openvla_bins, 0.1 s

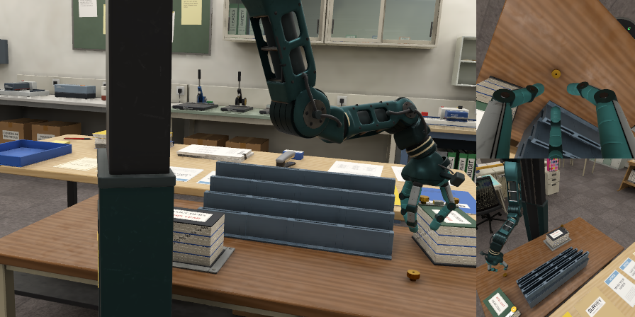R 399 141 1075, -5 98 19, -98 -8 16, 44, tips 0 -30 152, 26 15 152, -26 15 152. Base. Camera 461, 4 -98 -19

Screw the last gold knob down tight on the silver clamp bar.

127 139 129 128 128 128 76 128 128 128 128 128 128 128 128 128 128 128 128
